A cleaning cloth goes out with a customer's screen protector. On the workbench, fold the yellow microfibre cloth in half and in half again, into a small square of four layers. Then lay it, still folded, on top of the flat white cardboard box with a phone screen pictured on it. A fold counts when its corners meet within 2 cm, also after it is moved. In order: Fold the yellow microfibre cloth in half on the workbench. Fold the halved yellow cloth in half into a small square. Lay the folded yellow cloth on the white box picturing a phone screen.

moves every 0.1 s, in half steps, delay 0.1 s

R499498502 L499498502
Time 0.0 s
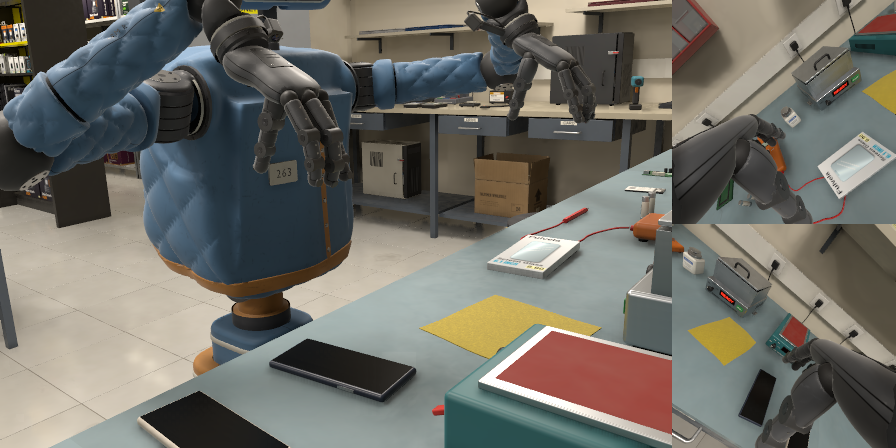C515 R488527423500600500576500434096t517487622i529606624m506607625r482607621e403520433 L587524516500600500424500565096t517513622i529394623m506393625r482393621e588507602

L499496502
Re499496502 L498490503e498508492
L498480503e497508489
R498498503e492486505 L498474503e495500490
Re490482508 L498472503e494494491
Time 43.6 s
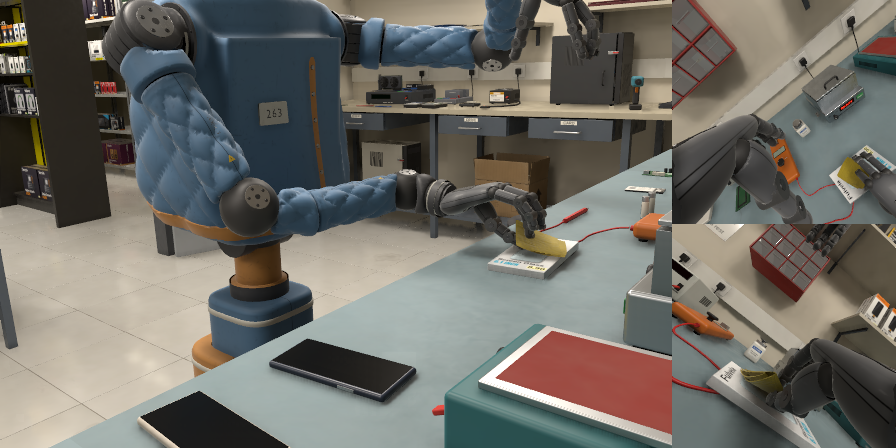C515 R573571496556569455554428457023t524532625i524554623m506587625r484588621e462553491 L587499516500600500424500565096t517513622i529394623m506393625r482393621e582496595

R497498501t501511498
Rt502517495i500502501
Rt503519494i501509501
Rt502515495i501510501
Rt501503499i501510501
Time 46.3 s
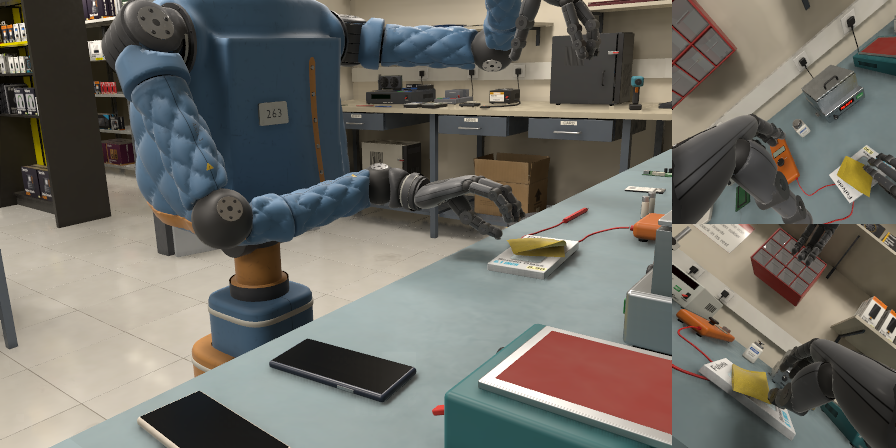C515 R560565494561570462559428464034t525537624i527587625m506587625r484588621e448554475 L587499517500600500424500565096t517513622i529394623m506393625r482393621e582496595

R467438421501468503500e439440389
R469440413502468504500e436426394
R472446419502470504500e438422410
R481464451502482501500e462450448
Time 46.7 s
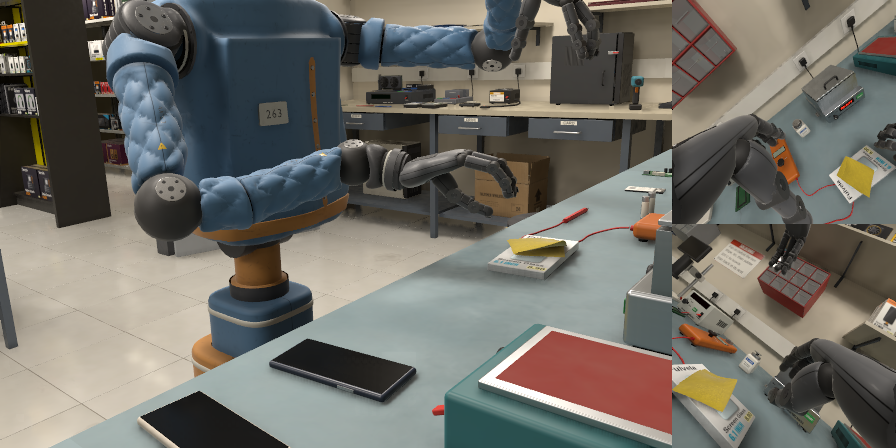C515 R554552477566572478569430479034t525537624i527587625m506587625r484588621e434538453 L587499516500600500424500565096t517513622i529394623m506393625r482393621e582496595

Re489484484
hold
hold
hold
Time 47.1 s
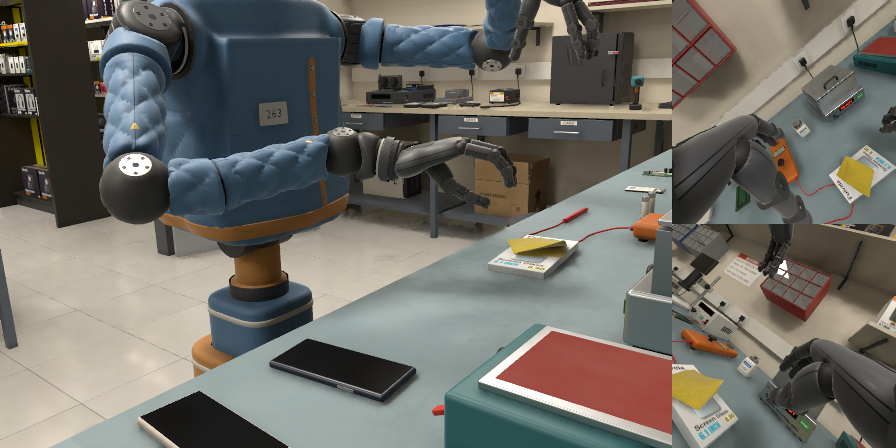C515 R552549473567572483570431482034t525537624i527587625m506587625r484588621e433536451 L587499516500600500424500565096t517513622i529394623m506393625r482393621e582496595

hold
R529510518497514493500
R560524537495528490500
R572528547494534487500e592560595
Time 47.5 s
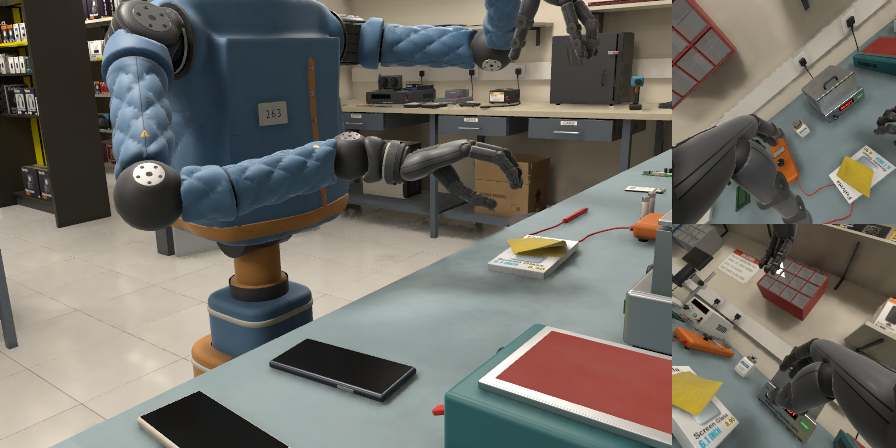C515 R559552477568569474565428476034t525537624i527587625m506587625r484588621e441544459 L587499516500600500424500565096t517513622i529394623m506393625r482393621e582496595

R570526546494536487500e592544599
R565528543494534487500e586532600
R558532539493530489500e576518597
R549534531491526488500e567506586
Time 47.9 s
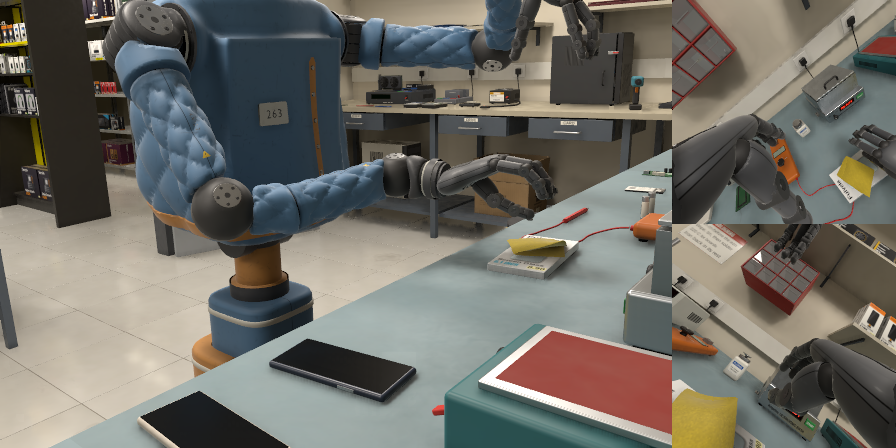C515 R574559485565561454550421465034t525537624i527587625m506587625r484588621e459551480 L587499516500600500424500565096t517513622i529394623m506393625r482393621e582496595

R537534523493520489500e559492567
R518520513494512494500e536488537
R502502504e514494511
hold
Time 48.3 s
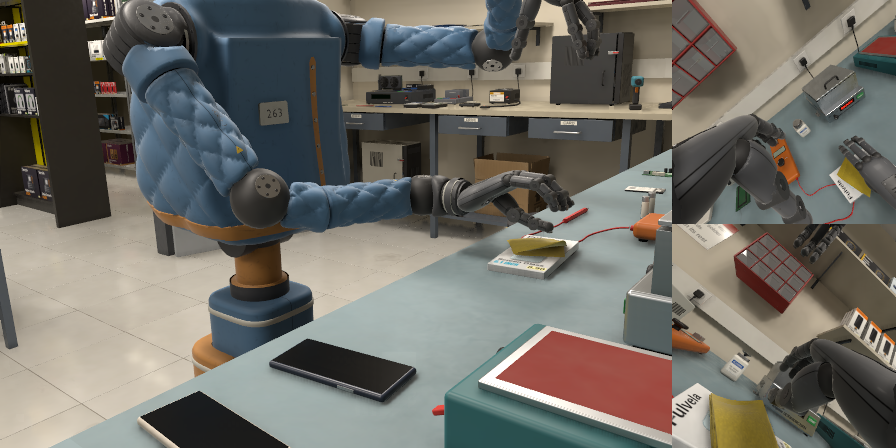C515 R579563488563556445542417464034t525537624i527587625m506587625r484588621e467550490 L587499517500600500424500565096t517513622i529394623m506393625r482393621e582496595

R497498498
R499498502502498504500
R499498513511488521500e503484472
R496498526520478540500e506476457
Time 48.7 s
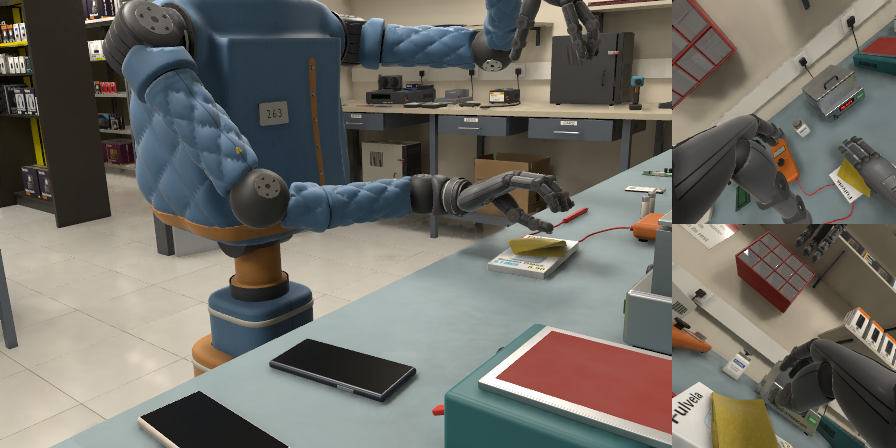C515 R579564489560562450549421463034t525537624i527587625m506587625r484588621e467549487 L587499517500600500424500565096t517513622i529394623m506393625r482393621e582496595

R497500531523474550500e509474466
R499500532522474551500e519472477
R504500531519476552500e533462485
R508502529517476553500e549442486
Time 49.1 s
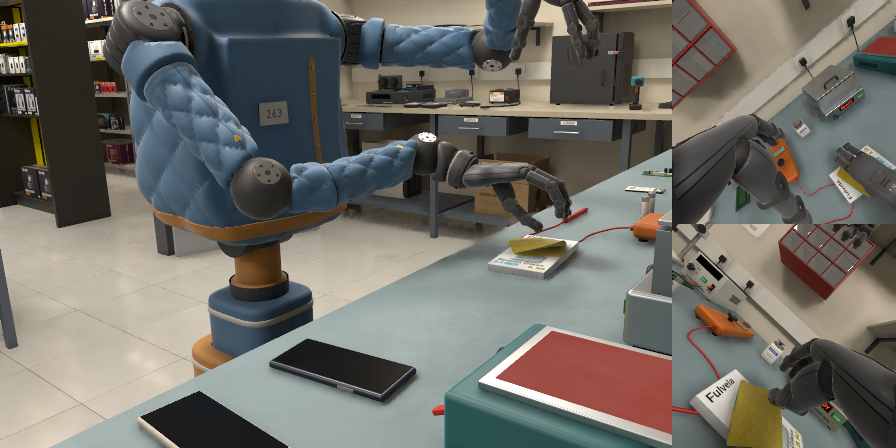C515 R579566496538588471581453465034t525537624i527587625m506587625r484588621e471542481 L587499516500600500424500565096t517513622i529394623m506393625r482393621e582496595

R512504526515476556500e561416481
R511504521512478552500e564406488
R505500510509486531500e540438496
R498496503
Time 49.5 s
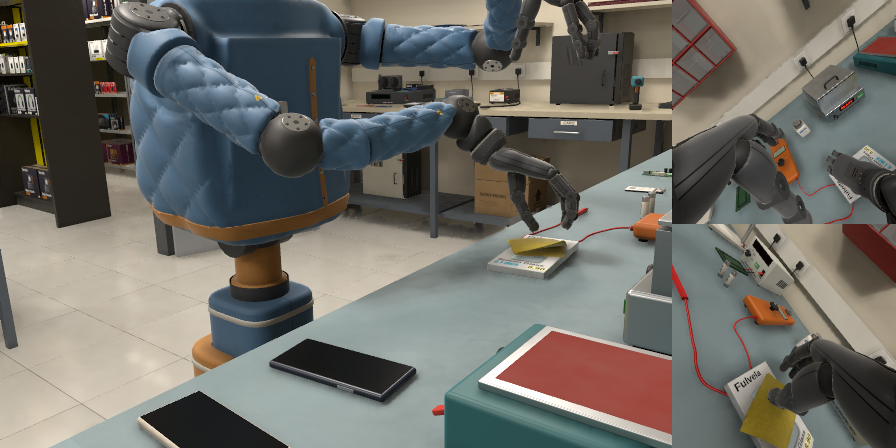C515 R581567501509598483596487476034t525537624i527587625m506587625r484588621e483525479 L587499516500600500424500565096t517513622i529394623m506393625r482393621e582496595

R494498501502500501500
hold
Rt500492500m500508500r499509500
Rt501481500m500517499r499511500
